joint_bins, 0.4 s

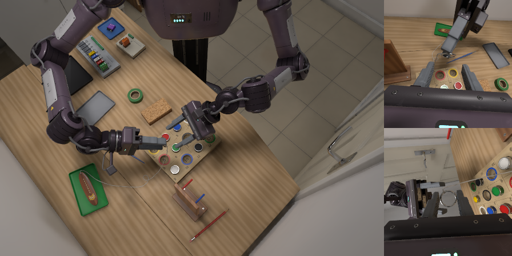R joints 32 54 -29 96 -69 33 -60, 477 -129 204, 1 94 -35, 0 -35 -94, 34. L joints 34 23 -35 112 -70 -24 -110, 456 -82 209, 22 -78 -58, -92 -37 14, 54. Torso joints 784. Base. Camera 781 -39 1035, -39 1 -92, 8 100 -2

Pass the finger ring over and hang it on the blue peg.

128 128 128 128 128 128 128 66 130 123 124 123 131 125 126 126 128 128 128 128
